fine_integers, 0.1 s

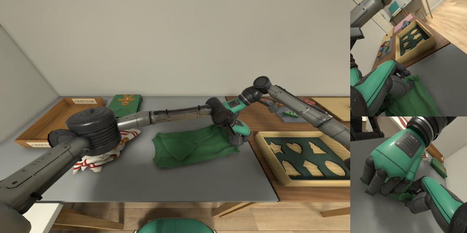R 522 -232 59, 1 1 -100, -14 99 1, 8, tips 16 40 122, 20 62 124, 4 64 124, -13 61 121, -28 62 109. L 420 -246 59, 0 -7 -100, -14 99 -7, 4, tips 15 -43 122, 21 -61 125, 4 -62 124, -13 -59 122, -27 -60 109. Base. Head 0 36. Camera 150 0 480, 71 0 -70, 0 -100 0
52250,-23161,5914,-2183,31234,180,846,1583,3980,12195,2036,6244,12449,392,6408,12407,-1282,6108,12141,-2793,6212,10922,41956,-24588,5853,2194,-31238,1092,359,1521,-4273,12182,2087,-6086,12509,379,-6177,12427,-1266,-5856,12181,-2739,-5998,10930,0,0,0,-10,6302

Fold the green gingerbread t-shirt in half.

52175,-22300,7871,-2186,31249,-91,0,1700,5174,11704,2070,5443,12258,405,6131,12315,-1273,6018,12111,-2787,6208,10923,41782,-23728,7815,2328,-31206,1362,0,1721,-5473,11682,2045,-5223,12240,379,-5772,12323,-1256,-5836,12140,-2739,-5898,10930,-2,-1,0,-12,6303
